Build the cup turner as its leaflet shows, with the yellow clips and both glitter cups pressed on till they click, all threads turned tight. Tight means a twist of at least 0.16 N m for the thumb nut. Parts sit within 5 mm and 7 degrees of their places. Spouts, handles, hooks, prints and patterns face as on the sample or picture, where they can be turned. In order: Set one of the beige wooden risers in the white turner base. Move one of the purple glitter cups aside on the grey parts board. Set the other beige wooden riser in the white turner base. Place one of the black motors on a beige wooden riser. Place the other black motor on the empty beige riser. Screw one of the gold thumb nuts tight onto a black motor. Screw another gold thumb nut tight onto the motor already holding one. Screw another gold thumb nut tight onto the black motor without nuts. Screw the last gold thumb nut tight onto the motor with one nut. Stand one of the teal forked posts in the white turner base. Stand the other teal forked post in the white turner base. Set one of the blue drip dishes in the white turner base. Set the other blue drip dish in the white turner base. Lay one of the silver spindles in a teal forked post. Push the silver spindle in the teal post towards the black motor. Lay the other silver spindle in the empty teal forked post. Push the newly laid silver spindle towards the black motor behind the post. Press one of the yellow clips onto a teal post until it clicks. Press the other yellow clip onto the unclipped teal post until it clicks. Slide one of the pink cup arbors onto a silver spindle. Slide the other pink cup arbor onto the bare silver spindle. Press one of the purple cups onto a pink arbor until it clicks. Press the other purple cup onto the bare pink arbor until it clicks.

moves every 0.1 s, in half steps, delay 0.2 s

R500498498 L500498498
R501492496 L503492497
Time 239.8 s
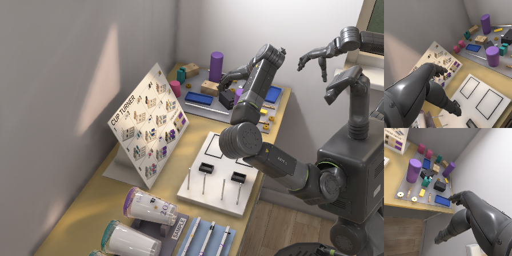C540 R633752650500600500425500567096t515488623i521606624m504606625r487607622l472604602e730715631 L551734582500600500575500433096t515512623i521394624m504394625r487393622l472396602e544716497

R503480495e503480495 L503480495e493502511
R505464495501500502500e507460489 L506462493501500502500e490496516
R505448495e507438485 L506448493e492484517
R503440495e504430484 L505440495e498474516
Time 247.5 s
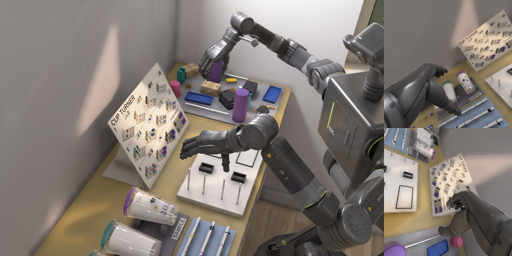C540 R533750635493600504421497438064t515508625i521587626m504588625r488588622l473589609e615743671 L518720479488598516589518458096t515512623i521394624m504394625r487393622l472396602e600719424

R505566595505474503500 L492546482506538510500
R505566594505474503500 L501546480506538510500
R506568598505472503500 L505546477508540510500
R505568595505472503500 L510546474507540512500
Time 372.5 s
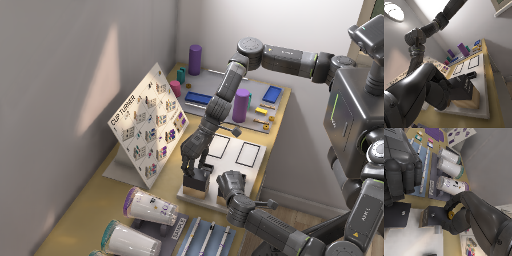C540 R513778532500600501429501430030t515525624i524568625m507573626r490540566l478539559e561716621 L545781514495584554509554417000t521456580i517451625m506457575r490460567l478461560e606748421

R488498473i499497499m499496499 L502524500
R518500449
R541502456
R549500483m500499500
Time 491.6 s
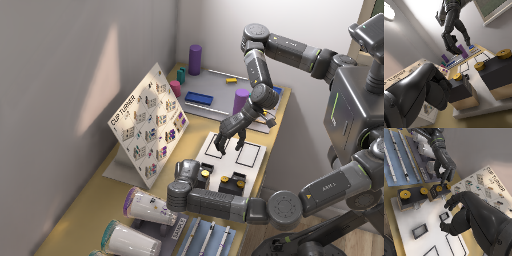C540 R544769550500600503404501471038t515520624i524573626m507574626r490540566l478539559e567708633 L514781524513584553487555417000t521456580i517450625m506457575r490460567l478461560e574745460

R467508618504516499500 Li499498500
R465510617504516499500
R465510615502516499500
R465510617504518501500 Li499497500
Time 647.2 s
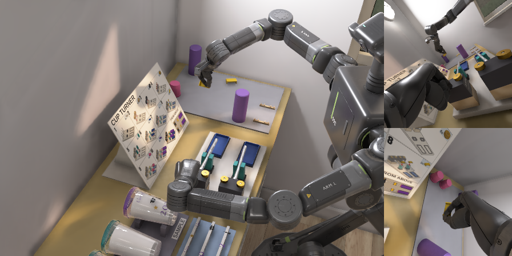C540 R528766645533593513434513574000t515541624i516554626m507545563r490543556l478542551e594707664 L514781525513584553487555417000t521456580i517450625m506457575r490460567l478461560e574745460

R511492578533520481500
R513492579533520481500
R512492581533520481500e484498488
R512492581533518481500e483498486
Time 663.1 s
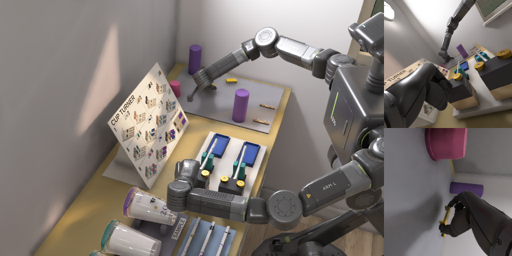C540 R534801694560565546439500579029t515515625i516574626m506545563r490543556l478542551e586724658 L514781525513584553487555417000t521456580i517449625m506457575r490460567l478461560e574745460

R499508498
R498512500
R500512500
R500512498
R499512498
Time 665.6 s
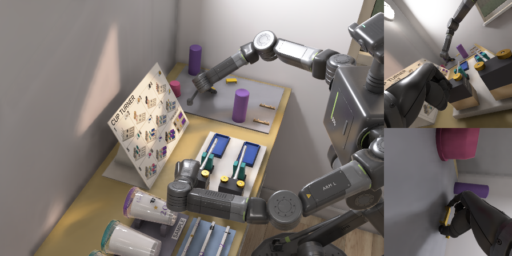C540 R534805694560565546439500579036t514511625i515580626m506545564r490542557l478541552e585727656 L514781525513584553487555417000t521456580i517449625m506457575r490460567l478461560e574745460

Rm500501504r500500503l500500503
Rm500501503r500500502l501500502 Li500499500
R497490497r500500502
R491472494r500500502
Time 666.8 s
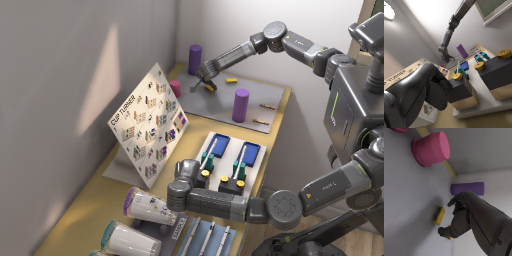C540 R534799693545582535438501579042t515507624i515586626m506544574r490540566l479540559e596721666 L514781525513584553487555417000t521456580i517449625m506457575r490460567l478461560e574745460

R506488501474498531500
R507488504474498531500
R505490503474498531500
R507490504474500531500
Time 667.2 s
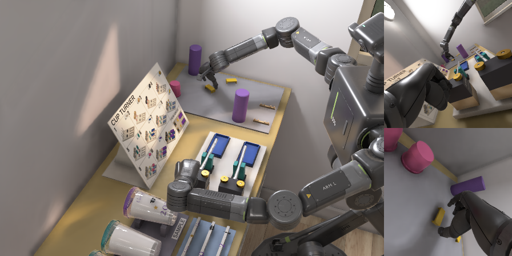C540 R534798693526594521438500578042t515507624i515586626m506544574r490540566l479540559e609719672 L514781525513584553487555417000t521456580i517449625m506457575r490460567l478461560e574745460

R506492501477500528500
R506494501483500521500
R502496500489498514500 Li499499500
hold
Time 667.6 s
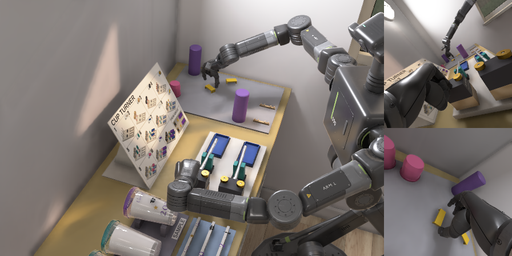C540 R535796694507600505437500578042t515507624i515586626m506544574r490540566l479540559e621718676 L514781525512584553487555417000t521456580i517449625m506457575r490460567l478461560e574746460

hold
hold
Ri500501500m500500501
Rt500496501i502506501m499500512
Rt500489500i505513500m499509531
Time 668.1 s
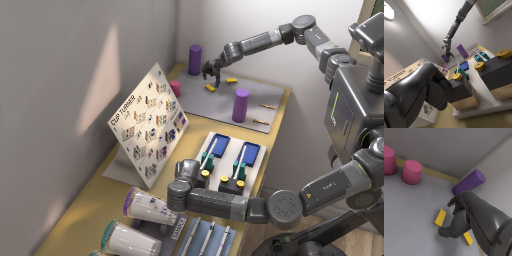C540 R535796694500600500437501577042t515507624i515586626m506544574r490540566l479540559e624718677 L515781525512584553487555417000t521456580i517449625m506457575r490460567l478461560e574746460

Rt501483499i506516499m499537547
Rt501485498i506512499m501560538
Ri504508498m501547519
Rm501531503
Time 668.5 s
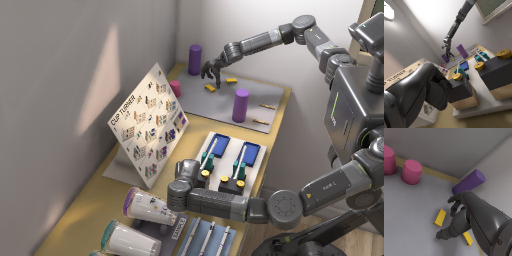C540 R535796694500600500437501577073t515494625i520601626m505563616r490540566l479540559e624718677 L515781525512584553487555417000t521456580i517449625m506457575r490460567l478461560e574746460

hold
hold
hold
Rt500505501i501500500m500499500
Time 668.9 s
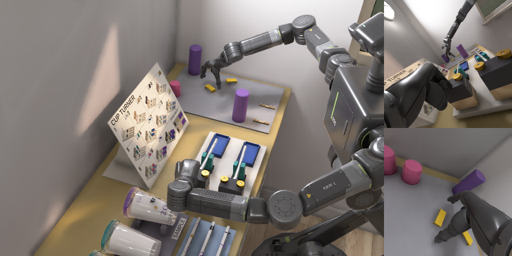C540 R535796694500600500437501577096t515488623i523603625m506605626r490540566l479540559e624718677 L515781525512584553487555417000t521456580i517449625m506457575r490460567l478461560e574746460

Rt500511501i501494500m500493500
Rt500515501i500490500m500489500
Rt499513500i500491499m500489500
Rt499506500i500491499m500488500
Rt500505500i500496500m500490500
Rt500503500i500495500m500495500
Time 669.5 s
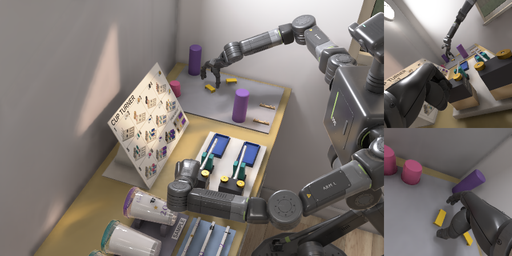C540 R535796694500600500437501577076t515503625i523593626m506596625r490540566l479540559e624718677 L515781525512584553487555417000t521456580i517449625m506457575r490460567l478461560e574746460

Rt500504500i500498500m500500499
Rt500510500i500495500m500498500r500500499l500500499
R499512498500504500500t500501500i500499500m500499500r500500501l500499500
R499528498500506500500t500498500m500498500
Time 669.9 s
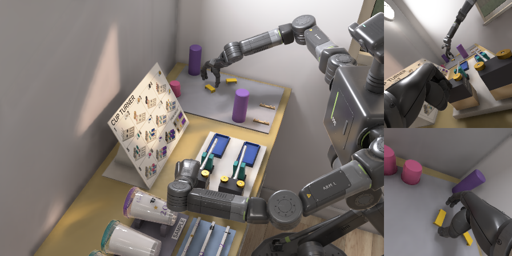C540 R535796694500600500437501577064t515508624i524587625m506588625r490540566l479540559e624718677 L515781525512584553487555417000t521456580i517449625m506457575r490460567l478461560e574746460

R499542498502506500500r500500501
R499542498
R499530498
hold
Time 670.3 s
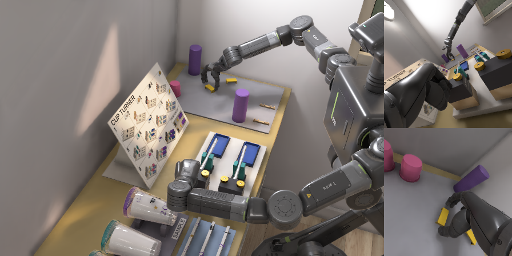C540 R535801694500600500439500579062t515508624i524586625m506586625r490540566l478539559e622718677 L515781525512584553487555417000t521456580i517449625m506457575r490460567l478461560e574746460

hold
R499500498t500502500i500498500m500499500
Rt500507500i500492500m500493500
Rt500512500i500488500m500488500
Rt500511500i500488500m500488500
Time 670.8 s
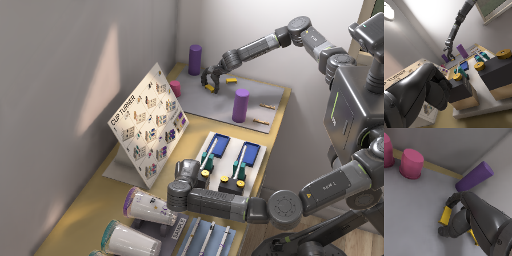C540 R535804694500600500439500579062t515508624i524585625m506586625r490540566l478539559e620719676 L515781525512584553487555417000t521456580i517449625m506457575r490460567l478461560e574746460

Rt500502500i500499500m500499500
Rt501516497i499494499m500495498r500500498l501501499
Rt503532491i499487497m500488496r500500497l501501497
Rt504541486i498480495m499481494
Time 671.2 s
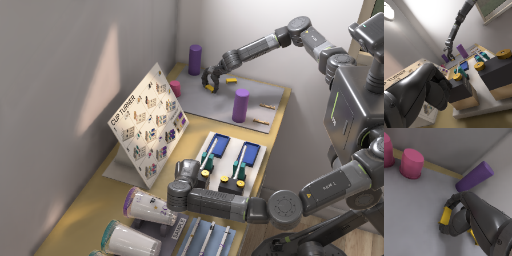C540 R535804694500600500439500579046t515515625i524576626m506576625r490540566l478539559e620719676 L515781525512584553487555417000t521456580i517449625m506457575r490460567l478461560e574746460

Rt504538487i498479495r500500497
Rt504540486i498476494m499478493r500500497l500500498
Rl500500498 Li500499500
Rt503539486r500500497l500500498
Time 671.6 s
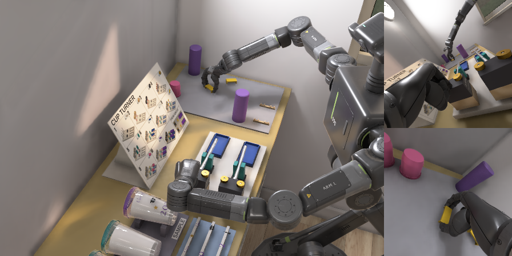C540 R535804694500600500439500579043t515519624i523577625m506577625r490540563l479540557e620719676 L515781525512584553487555417000t521456580i517449625m506457575r490460567l478461560e574746460

Rt503537487i498479495m500481494r500500497l500501498
Rt503534489i498481496m500483495l500501498
R499490498t502530491i498483496m500485496r500501497l500501498
R497470493t502529492i498484496m500486496l500501498
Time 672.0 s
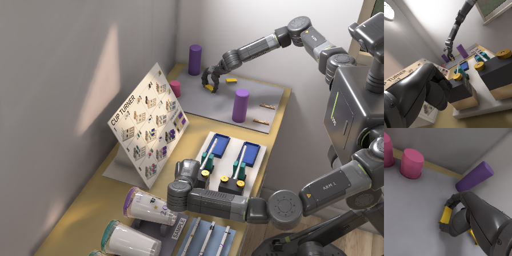C540 R535804694500600500439500579042t515518624i524576625m506576625r491540560l479540554e620719676 L514781525512584553487555417000t521456580i517449625m506457575r490460567l478461560e574746460

R500452475498498500500t502528493i498485497
R506448440498494500500r499501499l500501499
R511456408499490498500
R512464386499488496500t503529492m499486496r499501499
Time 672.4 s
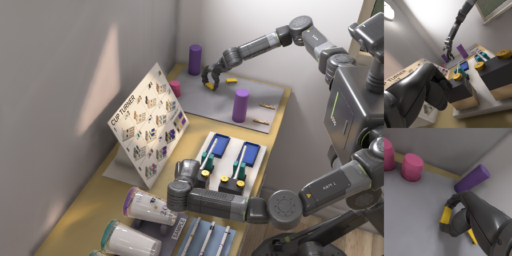C540 R535800692500600500439500579043t515518624i524575625m507576625r491541557l478541552e622719677 L514781525513584553487555417000t521456580i517449625m506457575r490460567l478461560e574746460

R513472382497486495500t503532491i499483497m499485496r500501499
R511476379497486495500t503534490i499482496m499484495
R511478379497486495500t504536489i498481496m499482495
R509476379497486497500m499483495r500501500e470494495
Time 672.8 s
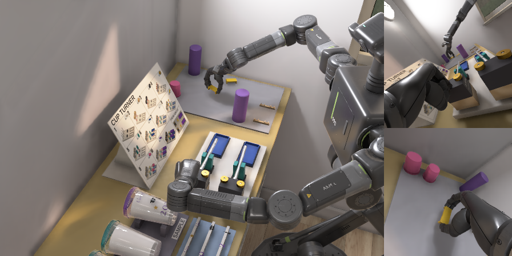C540 R538792673502600499433502574043t515518624i524576625m506576625r490542556l478542551e625718677 L515781525512584553487555417000t521456580i517449625m506457575r490460567l478461560e574746460

R509476379497486497500t504535490e464490494
R507474379497486497500
R506476378499486496500t503534490i499482496m500484495
R505476380499486496500
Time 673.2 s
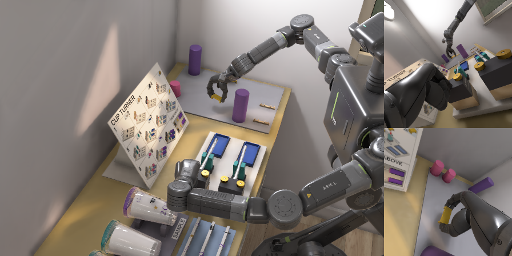C540 R540788650503600498427504568043t515518624i523575625m506576625r490543556l478542551e620717676 L514781525512584553487554417000t521456580i517449625m506457575r490460567l478461560e574745460

R503478380497486495500t502532491i499483496m500485496
R503478380497486495500e420488465
R502476377497486495500t502531492m500486496
R501476381497488495500i498484497
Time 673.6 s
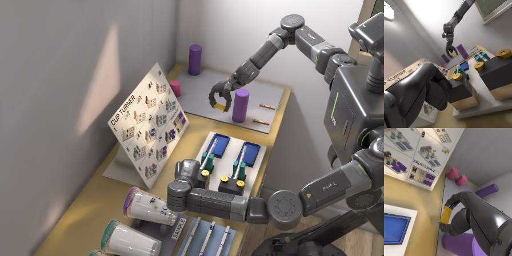C540 R542784627506600497421506561043t515517624i524575625m506576625r490543556l478542551e609716673 L514781525512584553487555417000t521456580i517449625m506457575r490460567l478461560e574745460

R501476379497488497500t503530492
R501478379499488498500m499486496
R505478380499486498500e414486427
R509478381497486495500e421482424
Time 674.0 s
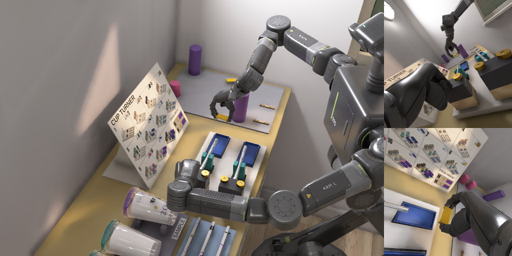C540 R543779604509600496416509554043t515517624i524575625m507576625r490543556l478542551e592714663 L514781525513584553487555417000t521456580i517449625m506457575r490460567l478461560e574745460

R515476382497486495500e427484417
R521476382497486495500e431488414
R527476383497486497500e437490408
R530476386497486497500e444488403
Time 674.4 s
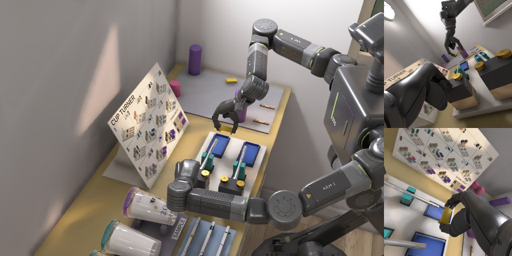C540 R545775581511599496412512546043t515517624i523575626m506576625r490543556l478542551e576711649 L514781524513584553487555417000t521456580i517449625m506457575r490460567l478461560e574745460

R531482390497488497500
R528504404499488498500 L503526503
R523526425499490498500
R512542458 Li500500499
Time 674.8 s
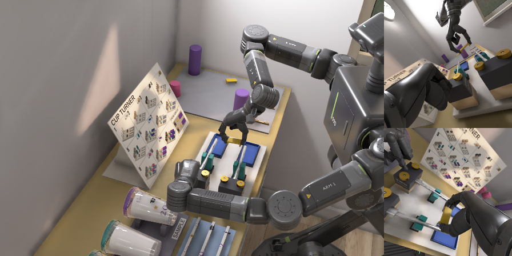C540 R550770559513599495408514538043t515517624i523575626m506576625r490543556l478542551e565709630 L514781524513584553487555417000t521456580i517449625m506457575r490460567l478461560e574745460

R506542485
R500526498 Li500501499
R500510502
Li500501499
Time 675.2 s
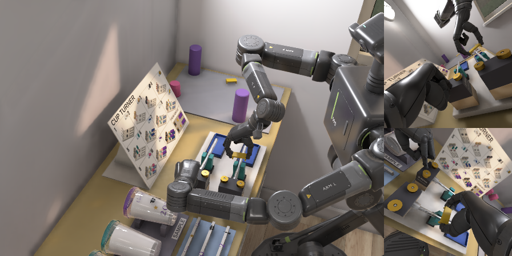C540 R554777549514599496407515534043t515517624i523575626m506576625r490543556l478542551e561714620 L514781524513584553487555417000t521456580i517448626m506457575r490460567l478461560e574745460

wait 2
Li500501499
hold
R500498502 Li500501499
Li500501499
Li500501499
R500500502 Li500501499
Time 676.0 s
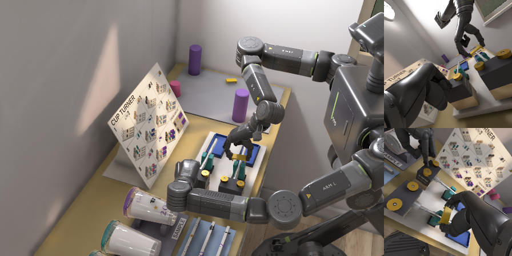C540 R554778549514599495407515534043t515517624i523575626m506576625r490543556l478542551e561715620 L514781524513584553487555417000t521456580i517449625m506457575r490460567l478461560e574745460

Li500501499
hold
R498502501499500498500
R498506501499502498500
R498510501497502495500
R498510501497502495500
R497510503497502495500
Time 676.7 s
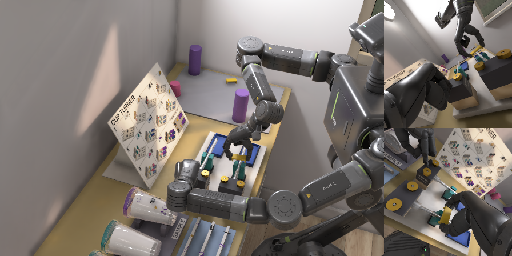C540 R554779549515599494407516534043t515517624i523575626m506576625r490543556l478542551e561715621 L514781524513584553487555417000t521456580i517449625m506457575r490460567l478461560e574745460

R498510501497504497500
R500510502497502497500 Li500502499
R498508501
R498506501499500498500
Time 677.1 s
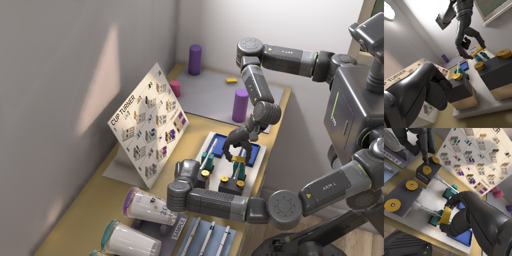C540 R554781549518598492409520535043t515517624i523575626m506576625r490543556l478542551e562717622 L514781524513584553487555417000t521456580i517449625m506457575r490460567l478461560e574745460

R498506501e500496502 L504528501
R500506500500500498500
R500506500500500498500 Li500501499
R502504499
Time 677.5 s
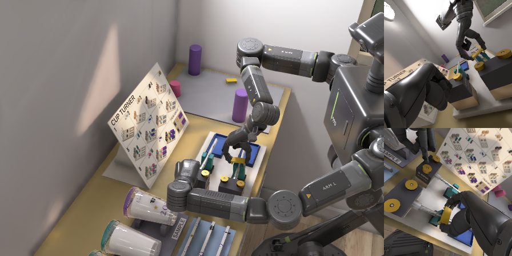C540 R554782549519598491409521535043t515517624i523575626m506576625r490543556l478542551e562718622 L514781525513584553487555417000t521456580i517449625m506457575r490460567l478461560e574745460

R504504499
R506502499500500502500
R507500497501500504500
R507500497503500507500
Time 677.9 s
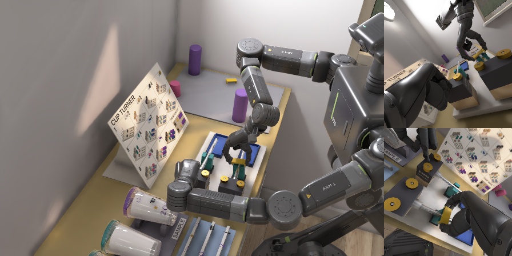C540 R554783549520598491409522535043t515517624i523575626m506576625r490543556l478542551e562718622 L514781524513584553487555417000t521456580i517449625m506457575r490460567l478461560e574745460

R509500496504500507500
R509502498506500512500
R509504496506500518500
R509506498507500522500
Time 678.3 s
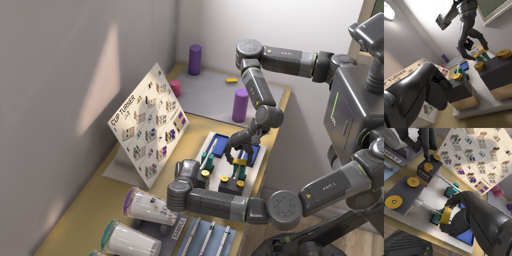C540 R555783548515599493408517536043t515518624i523576626m506576625r490543556l478542551e561718620 L514781524513584553487555417000t521456580i517449625m506457575r490460567l478461560e574745460

R509508498507500522500
R504506499505500513500
R502506499t504531492i499483496m499485496
R500506500
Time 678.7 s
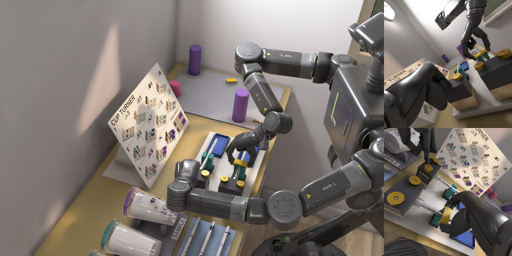C540 R556785548502600498407502536043t515518624i523576626m506576625r490543556l478542551e560718615 L514781524513584553487555417000t521456580i517449625m506457575r490460567l478461560e574745460

R500508502500500500500
R500508502
hold
Li500502499
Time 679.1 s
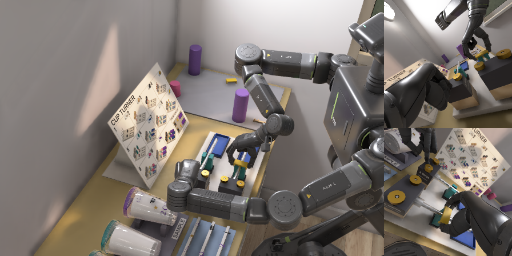C540 R556785548500600498407501536043t515517624i524575625m506576625r490543556l478542551e560719614 L515781524513584553487555417000t521456580i517449625m506457575r490460567l478461560e574745460

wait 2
R500510502t504540487i498479495m500481494
R500514502t504542485i498478494m500480493 Li500502499
R500518502 Li500502499
R500520502 Li500502499
R500522502 Li500502499
R500526502 Li500502499
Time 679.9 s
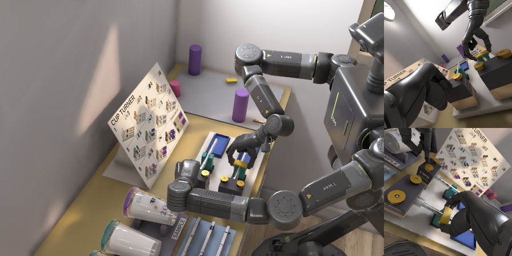C540 R556786548500600498407501536042t515517624i524575625m506575625r490543556l478542551e560719614 L515781524512584553487555417000t521456580i517449625m506457575r490460567l478461560e574745460

R500528502 Li500502499
Li500502499
Li500502499
Li500502499
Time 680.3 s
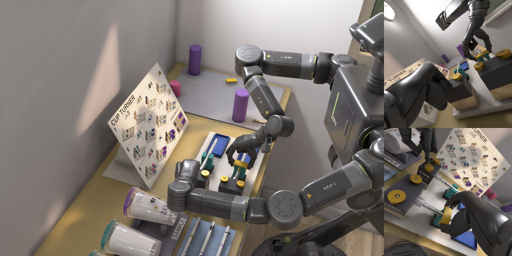C540 R556786548499600498407500536042t514517624i524574625m506574624r490543556l478542551e560720613 L515781524512584553487555417000t521456580i517449625m506457575r490460567l478461560e574745460

Li500502499
Li500502499
R501526502 Li500502499
R501528502 Li500502499
R501530504 Li500502499
R501532504 Li500502499
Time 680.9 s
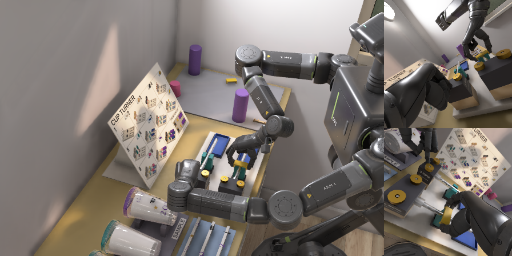C540 R556787548499600498407500536042t514517624i524574625m506574624r490543556l478542551e560720613 L515781524512584553487555417000t521456580i517449625m506457575r490460567l478461560e574745460

Li500502499
R502512500t505539485i498479494m499481494 Li500502499
Li500502499
Li500502499
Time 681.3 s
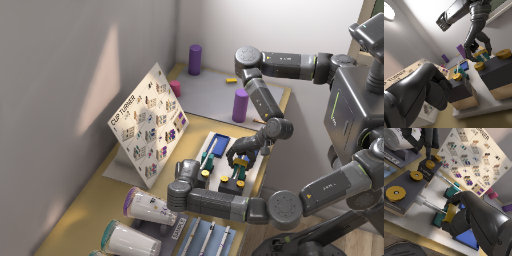C540 R556789548500600498407500536034t514523624i524571624m506572623r490543556l478542551e560722613 L515781524512584553487555417000t521456580i517449625m506457575r490460567l478461560e574746460

Li500502499
R500510502t502525493i498487497m500489497 Li500502499
R500504502500500498500t500504500i500498500m500498500e499494498 Li500502499
R500500502500500500500t500499500i500501500m500501500 Li500502499
Rt500499500i500502500m500501500 Li500502499
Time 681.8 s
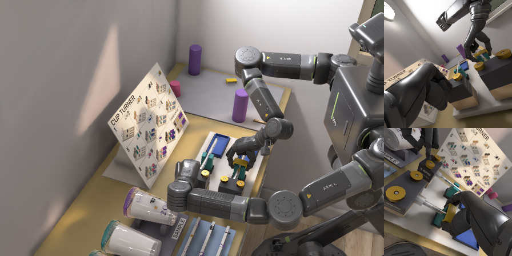C540 R556789548500600498407500536034t514522624i524571624m506571623r490543556l478542551e560722613 L515781524512584553487555417000t521456580i517449625m506457575r490460567l478461560e574745460

Rt500499500i500502500m500502500
Rt500498500i500502500m500502500
Rt500492500i500507501m500508501r500499502l500499502
Rt501489500i500512501m500513501r500497504l501498503
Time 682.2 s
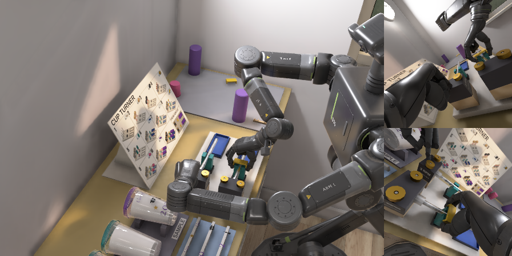C540 R556789548499600498407500536039t514519624i524573625m506574624r490543556l478542551e559721613 L514781524513584553487555417000t521456580i517449625m506457575r490460567l478461560e574746460

R498496500i500509500m500510501r500498506l501498506
R498488500t501495500m500504501r500500504l500499503
R498482501t500499500i499501500r500500503
R500480502r500500502l500500502
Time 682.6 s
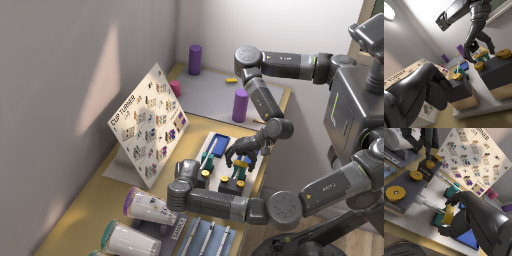C540 R556789548500600498407500536060t515509624i524584625m506585625r490541561l479540555e559721613 L514781524513584553487555417000t521456580i517449625m506457575r490460567l478461560e574746460

R500482502
Rr500500502
Rr500500502l500500502
hold
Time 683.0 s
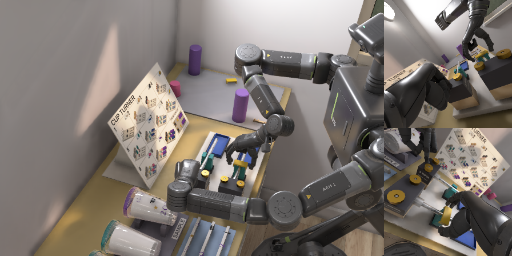C540 R556785548499600498407500536061t515509624i523584625m506585626r490541564l478540558e559719613 L514781524513584553487555417000t521456580i517449625m506457575r490460567l478461560e574746460

Rr500500502 Li500503499
Rl501499501
R500492500
R502482500t500502500i500499500m500498500
R502476500t500506500i500495500m500495500e500480500
R502476500m500495500e499468496
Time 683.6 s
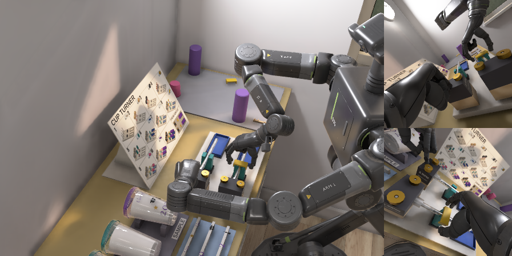C540 R556785548500600498407500536060t515509624i523584625m506585626r490541566l479539560e559719613 L514781524513584553487555417000t521456580i517449625m506457575r490460567l478461560e574746460

R502482500t500505500i500495500m500495500
Rt500504500i500495500m500495500
Rt500504500i500495500m500495500
R498500501t500504500i500495500m500495500e500488498
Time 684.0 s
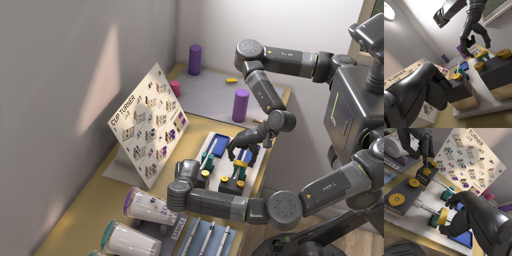C540 R557781548499600498407500536050t515514624i523580625m506579626r490541566l479539560e559714613 L514781524513584553487555417000t521456580i517449625m506457575r490460567l478461560e574746460

R498502501t500504500i500495500m500495500e500482492
Rt500504500i500495500m500494500e499486494
R500504500t500504500i500495500m500494500
Rt500504500i500495500m500494500 Li500503498
